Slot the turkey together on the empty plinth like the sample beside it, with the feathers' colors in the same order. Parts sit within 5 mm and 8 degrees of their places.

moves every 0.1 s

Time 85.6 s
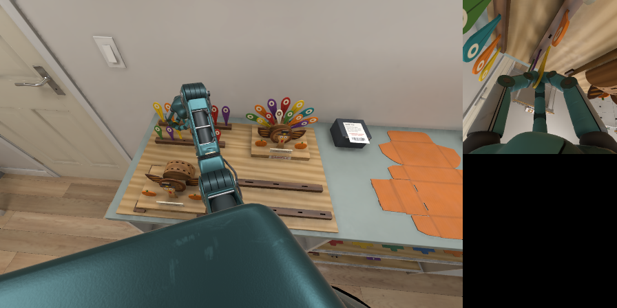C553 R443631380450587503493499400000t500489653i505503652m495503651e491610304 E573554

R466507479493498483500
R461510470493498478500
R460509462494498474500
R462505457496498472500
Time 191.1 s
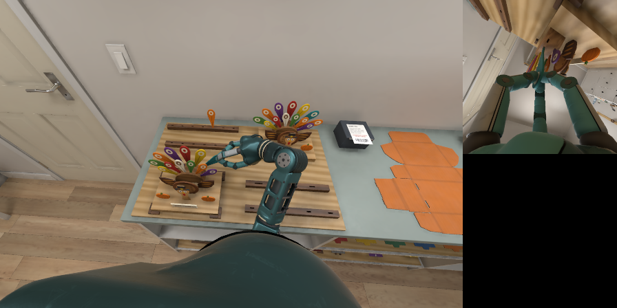C553 R491630341415551507493501400000t500489652i505503651m495503651e519643273 E520554

hold
hold
hold
R495504502499499499500
R490508503498498499500
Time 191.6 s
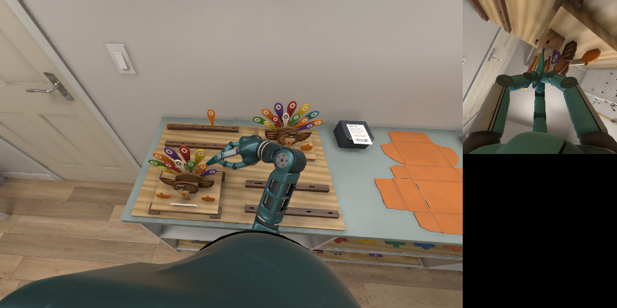C553 R490631342415552506493501400000t500489652i505503651m495503651e518643273 E520554

R489509503
R492508502
R495504500
hold
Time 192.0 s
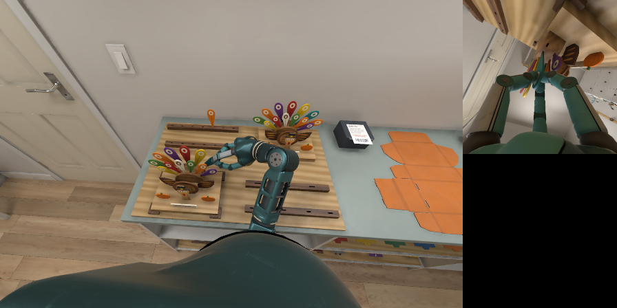C553 R487634342415552505494500400000t500489652i505503651m495503651e516643272 E520554

R499501500
hold
Rt500524485i471483475m528484476
R499500500t500509496i489494493m511494493
Rt500499500i501500500m499500500
Rt500499500
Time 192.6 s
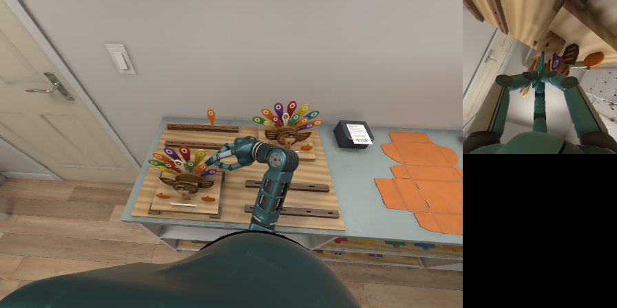C553 R487634342415552505494500400002t500487652i506504652m493504652e516643272 E520554

R500499500t500499499i501501499m499501499
R503497500t500499499i501501499m499501499
R507493501t500495500i506503500m494503500
R514490505499501499500t500492500i509505501m492505501
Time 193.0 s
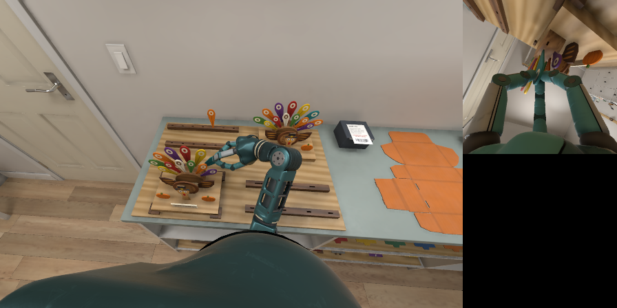C553 R488633342415552505494500400007t500484652i509505651m491505651e518643273 E520554

R519489511498502498500m492505501
R519495524496504496500t500498500m495503501
R515501539495505493500t500502500
R509507551495505489500
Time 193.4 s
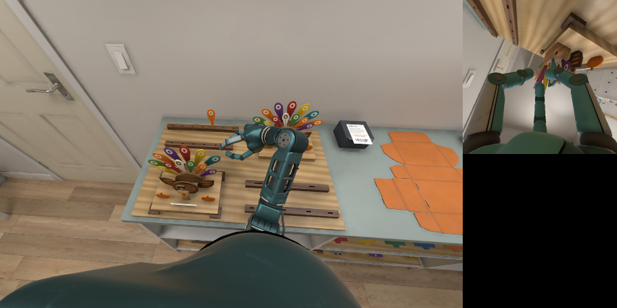C553 R496631356420559506488494401022t500480652i516509653m484509652e521637284 E520554

R504510558495505484500
R497509561496504480500
R490507561497503477500
R483502560498501472500
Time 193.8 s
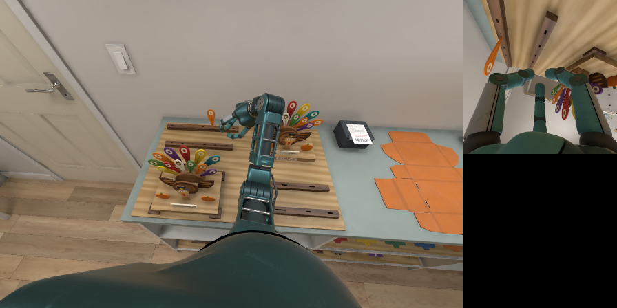C553 R495635379438578505482492402022t500481652i517510653m484510652e517624303 E520554

R476496557499499468500
R471487549502497466500
R468481540503495467500
R469479530504494470500
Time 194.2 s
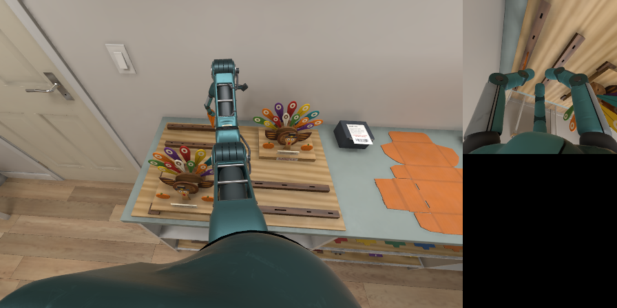C553 R483630401486599504487502401022t500481652i517510653m484510652e499601320 E520554

R473483521505493474500
R480498513504494482500
R487512508503496489500
R495520504
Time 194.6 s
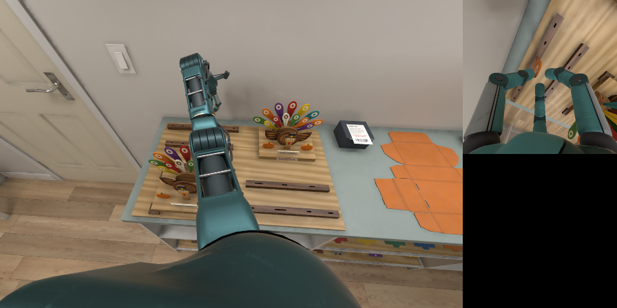C553 R476631407509599509496509401022t500481652i517510653m484510652e486591322 E520554

R499520502501500499500
R501517502
R500513501
R500507500
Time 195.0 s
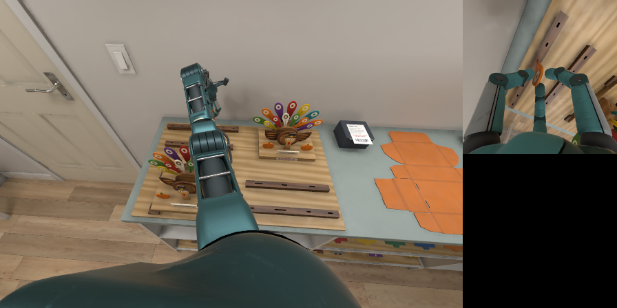C553 R476638407510599509495509401022t500481652i517510653m484510652e486593322 E520554

hold
hold
R500500500t500502500i497498500m502499500
R500501500t500504500i495497500m504498500
Rt500504500
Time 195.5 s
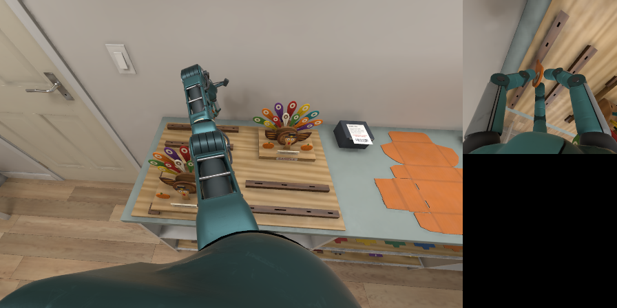C553 R476638407509599509495510401016t500483652i514508653m486508653e486593321 E520554

Rt500504500i495497499m504497500
Rt500504500i495497499m504497500
Rt500504500i495497500m504497500
R500498500t500504500m505497500
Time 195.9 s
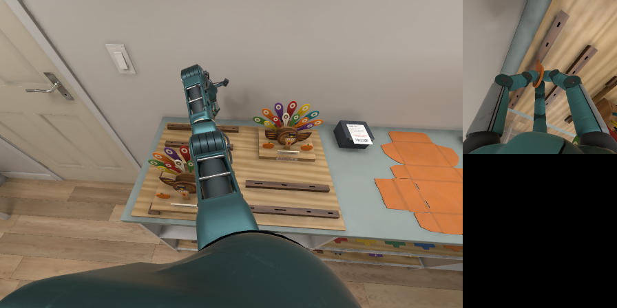C553 R476638407509599509495510401007t500487653i509505653m490506653e486593321 E520554

R500495500t500499500i501500500m505497500
R500491500m505497499
R500488500t500508496i491495495m508495495
R500485500t500522489i475486483m521488484
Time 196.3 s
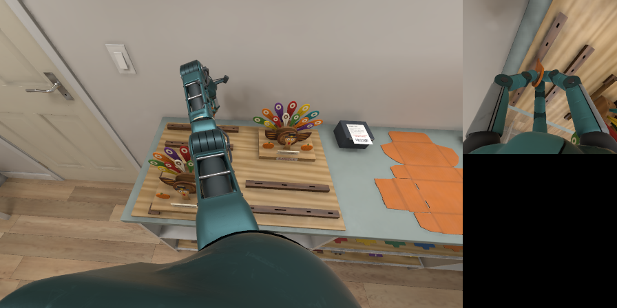C553 R476634407509599509495510401002t500487652i508504652m494503652e486592322 E520554

R501481500t500531479i464479468m531482469
R505479499499501503500t500533477i464479464m534480465
R511480497498502507500t500532477m534480464
R521489492497504514500t500531478m534480465
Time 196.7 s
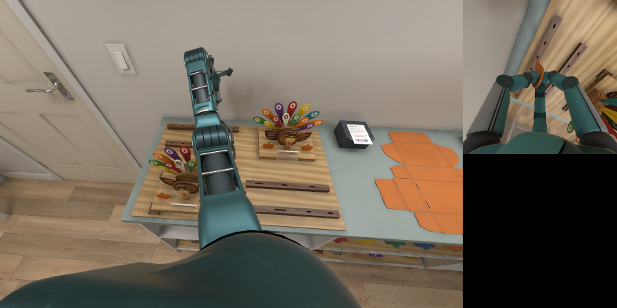C553 R479625407502600507493508401000t500489652i506503651m495503651e488590323 E520554

R530501487497506521500
R539511478497506527500
R543517468497505531500
R541516458499503531500
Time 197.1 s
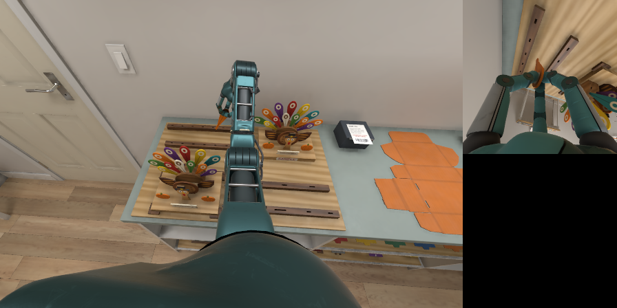C553 R495630395462592504483498401000t500489652i506503651m495503651e507604319 E520554

R536513451500501529500
R528510446501499526500
R523508442502498524500
R516506440503497521500
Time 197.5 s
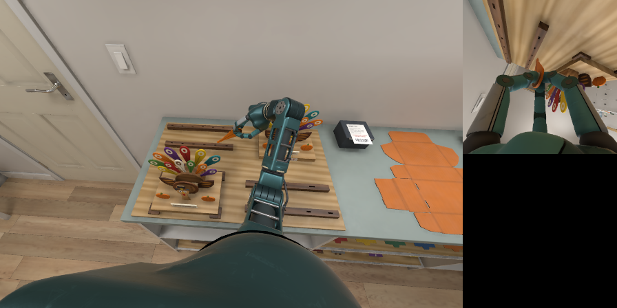C553 R505633375434575506485495401000t500489652i506503651m495503651e524624301 E520554

R511505440504497519500
R504506443505497516500
R498507448505496514500
R493510459504496511500
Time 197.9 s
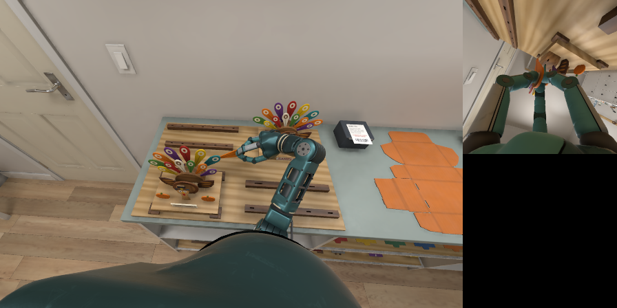C553 R507635348416554508491500400000t500489652i506503651m495503651e526638280 E520554

R491513470502497508500
R490514482501499505500
R492512491
R495507497500499501500
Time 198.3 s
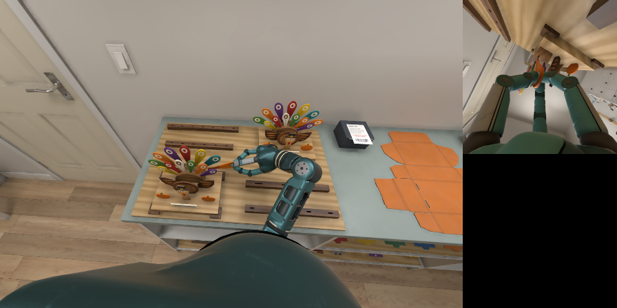C553 R504640341413549507492501400000t500489652i506503651m495503651e522643270 E520554

hold
hold
hold
R497503500
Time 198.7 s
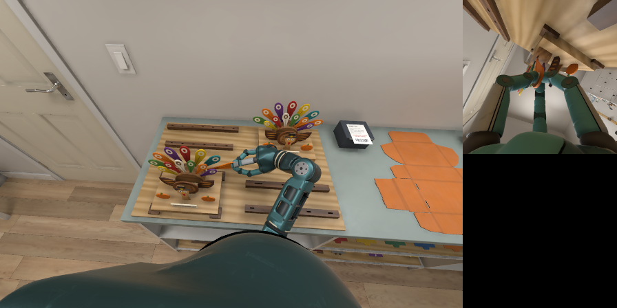C553 R503641341413548507493501400000t500489652i506503651m495503651e522644269 E520554

R494506500
R492506500
R493504500
R494502500
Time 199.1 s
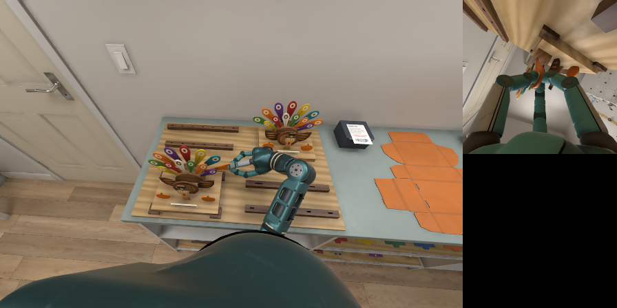C553 R500643341413548507493501400000t500489652i506503651m495503651e520644268 E520554

R495502500
hold
hold
R494503502501498500500
